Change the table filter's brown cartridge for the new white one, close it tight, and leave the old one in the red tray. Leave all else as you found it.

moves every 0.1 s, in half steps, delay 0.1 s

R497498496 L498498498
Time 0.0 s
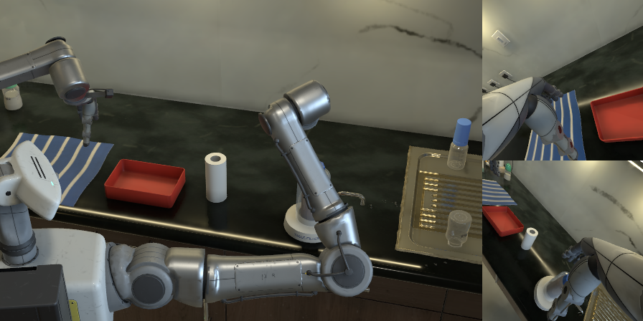C536 R526752605500600500490500600104t509490633i525612635m507613635r489613631e549765523 L401768657500600500510500400104t509510633i525388635m506387635r489387631e320723602

B500497499
B501488495
R502498498 B502475489
B503464484
B503455481
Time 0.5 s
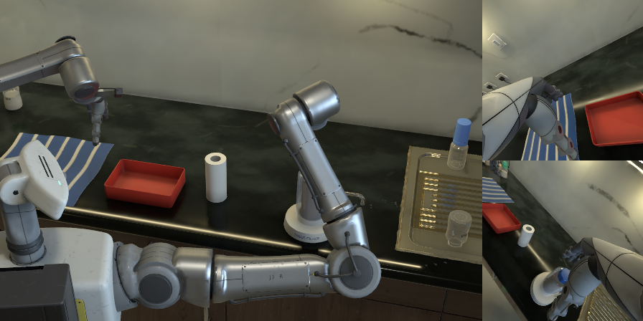C536 R534751603500600500493500600104t509490633i525612635m507613635r489613631e555765522 L410768658500600500507500400104t509510633i525388635m506387635r489387631e327723604

B503448478
B503444476
B503443476
B503445477
B503450479
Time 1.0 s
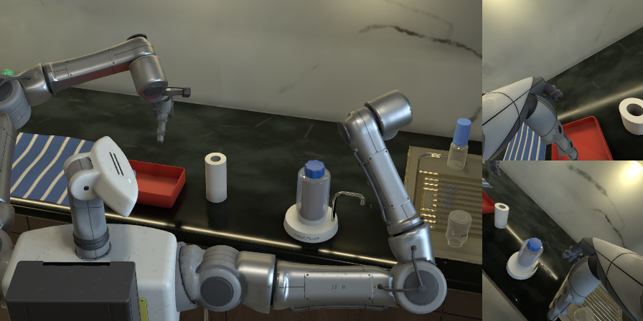C536 R572752594500600500501500600104t509490633i525612635m507613635r489613631e583765512 L453768660500600500499500400104t509510633i525388635m506387635r489387631e363723613

L495498497 B503458482
B503468486
B502480491
hold
hold
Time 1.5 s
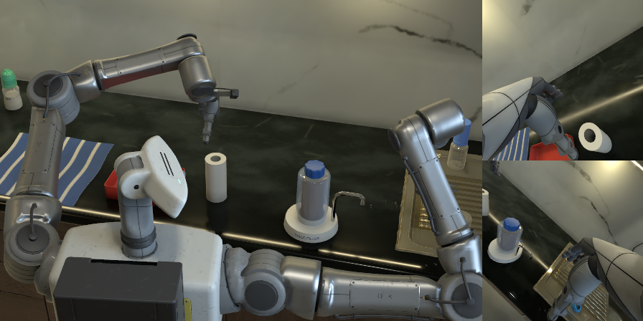C536 R594752588499600500506500600104t509490633i525612635m507613635r489613631e604764504 L479768659499600500494500400104t509510633i525388635m506387635r489387631e389723618

L493498495 B500500500
R495498497 L500504490504506497500t501496501i500504501m500504500r500504500
R497502496 L510512480505514495500t501493501i500507501m500507500r500507500
L515520471508524490500t502490500i500510500m500510500r500510500
R491496498t500501500i500499500m500498500r500498500 L517524464512530488500t502490500i500510500m500511500r500511500
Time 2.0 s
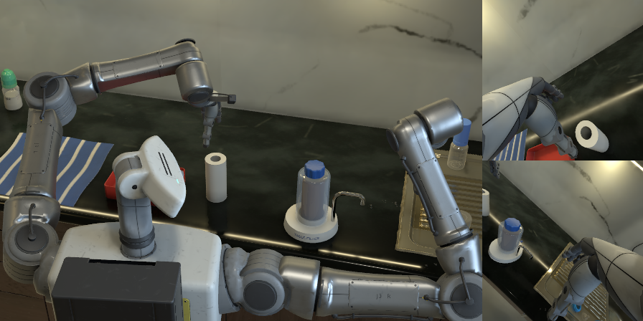C536 R593752588500600500506500600104t509490633i525612635m507613635r489613631e604765504 L480770657502600502487503401096t510505634i525393636m506392635r489392631e388724618

R482496503500498500500t501505501i500495501m500495500r500495500 L521528461513532485500t502490500i500510500m500511500r500511500
R472500514500494500500t501508501i500492501m500492500r500492500 L525528462513534485500t502490500i500510500m500511500r500511500
R453506530500490500500t502510500i500490500m500490500r500490500 L528528464511534486500t502490500i500510500m500511500r500511500
R433512544502486500500t502510500i500490500m500489500r500489500 L527528462512534488500t502490500i500510500m500511500r500511500
R416514551502484500500t502510500i500491499m500489500r500489500 L525530462514534487500t502490500i500510500m500511500r500511500
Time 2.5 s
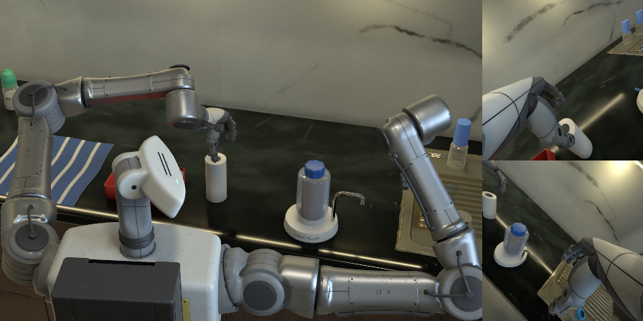C536 R585753593500600500501500600086t510500634i525602636m506603635r489603631e604762506 L487777648517598512459518411063t512489634i525409636m506410635r489409631e381731620

R409514554502484500500t502510500i500491500m500489500r500490500 L523530463513534485500t502490500i500511500m500511500r500511500
R405514557502482500500t500512500i500495500m500497500r500495500 L524530465511532486500t502491500i500511499m500507500r500506500
R405514557502482502500t500499500i500499500r500499500 L526530464511534486500t501492500i500506500m500505500r500505500
R407514557502482502500t500499500i500498500m500498500r500499500 L526530464513534485500t500498500i500504500m500504500r500504500
R407514557502482502500t500508500i500495500m500496500 L526530464513534485500t500498500i500501500m500503500
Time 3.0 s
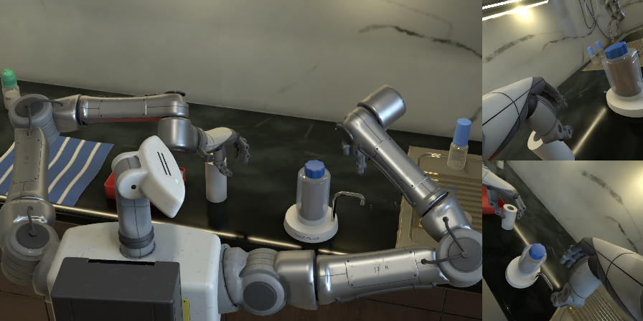C536 R562757608501600499485501599067t512511634i525593636m506594635r489593631e603747512 L495785639532593516437534430036t514475634i525424635m506422635r489422631e376741622

R411514554502482502500t502526497i499486499m500491499 L526530464511534486500t500494499i500505499m500503499
R422512548502484502500t500501500i500499500m500499500r500499500 L526530464511534486500t500500501i500501500m500501500
R441508534502490502500t499492500i500504500 L526530466513534485500t500498500i500501500
R463504521503494504500 L526532466513534485500t500502500i500498500
R483502507 L528532466513532485500m500499500
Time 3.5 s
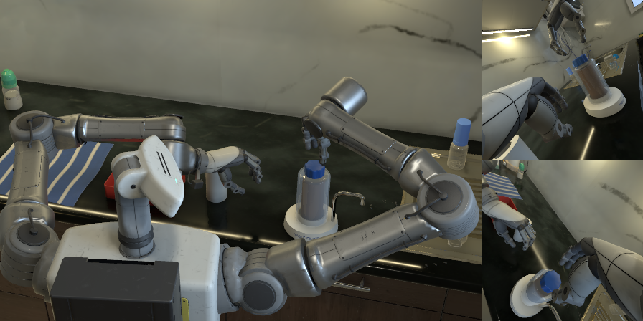C536 R542761620501600499472501596059t513515634i525589636m506590635r489592631e594722520 L504793630548586514424550458032t515474634i525426635m506425635r489424631e374753623

R494500501502498502500 L528530466511532486500t500501500
R498498498 L526530466511534486500
L524528469512534488500
L519524474510526490500
L515516481507518493500
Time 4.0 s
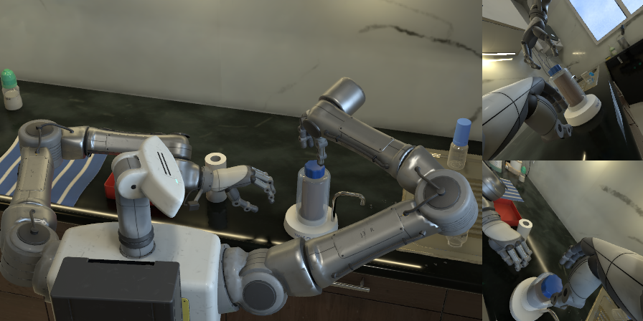C536 R541761621500600500471500596063t512512634i525591635m506590635r489591631e593721521 L512801621561579507422562488033t514474634i525425635m506424635r489424631e377759624

L506508491503510495500
L501502496
hold
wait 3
R497496496 L497496496
hold
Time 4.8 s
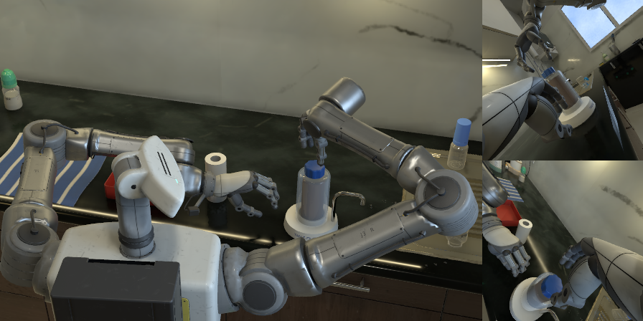C536 R541761621500600500471500596063t512512634i525591635m506590635r489591631e593721521 L513803619564577505423564494033t514474634i525425635m506424635r489424631e379760625

R495496495 L497496496
hold
hold
hold
R500498498500536500500e495494507 L504500497t501497500i500502500m500503500r500504500
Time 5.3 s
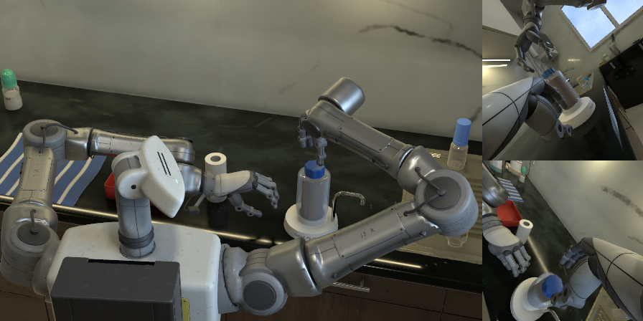C536 R541761621500600500471500596063t512512634i525591635m506590635r489591631e594721521 L513803619564577505423564494033t514474634i525425635m506424635r489424631e379760624

R500498498500574500500 L512502498t501495500i500504500m500505500r500505500
R496498499502588500500 L518506499r500505500
R496496499502588498500 L520506498t501496500i500504500m500505500r500505500
R496498499500588498500e442422536 L522508498t501497500i500504500m500505500
R498498498500584498500t500502500i500498500m500498500r500498500 L522510496t500497500i500504500
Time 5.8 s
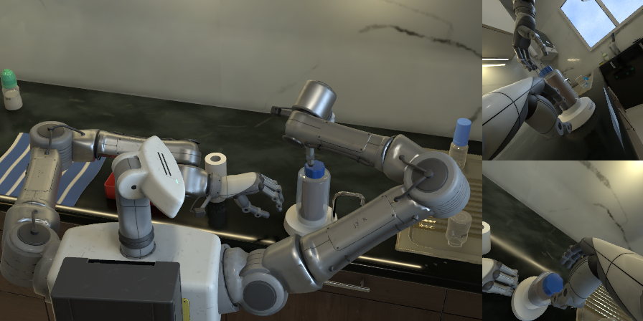C536 R541761621500600500528500596063t512511634i525591635m506590635r489591631e588712524 L517804619564577505423564494024t515469634i525429635m506429635r489430631e382761625

R499504496502560498500t500503500i500499500m500499500r500497500 L520514498502500498500t500497500i500501500m500501500r500501500
R499510496502536498500t501513499i500494500m500497500 L518518497t501484495i499508497m500504498
R501520496500530500500t500501500i500498500 L514522497t500499500i500501500m500501500
R501528496500534500500t500507500i500495500m500497500 L508526498500500500500t500494498i500504499m500503499
R499532496500538500500t499495500i500501500m500499500e471480538 L502522500t499508503i501495502m500498501
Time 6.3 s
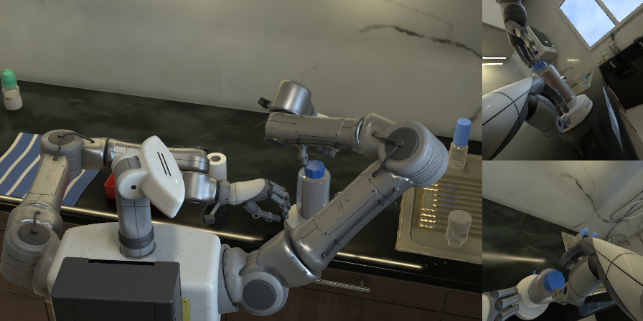C536 R542764620500600500574500567053t513518634i525587635m506588635r489589631e577700530 L523810618564576505424565494009t517460632i524436634m506435635r489433631e388767625

R498532498500536498500m500501500e480494545 L498516498t499501500i500499500m500500501
R498526498500530498500m500501500e488502541 L498514498t499505501i500498501m500499501
R500518498500520500500e492504530 Lm500500501
R502508498500510500500
Lt500501501
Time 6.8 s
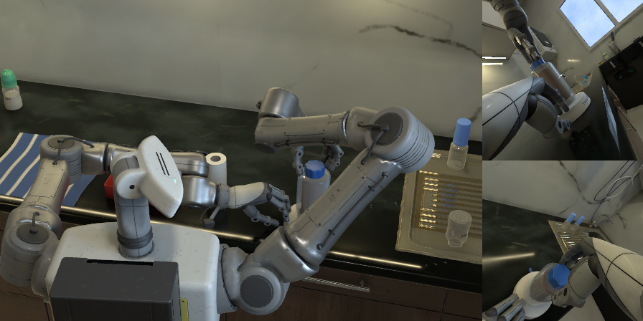C536 R541771620500600500589500546057t513515634i525587635m506588635r489589631e572698539 L523812619565576505425565495016t516465634i525433635m506432635r489433631e388770625

Lm500502501
R498498500500500500500
Rt500502500i500498500m500498500r500498500 Lm500502502
R504500499500498500500t501505500i500495500m500495500r500495500
R508502500500496500500m500495500r500495500 Lm500502502
R506502501500494500500t501504500i500495500m500495500r500495500
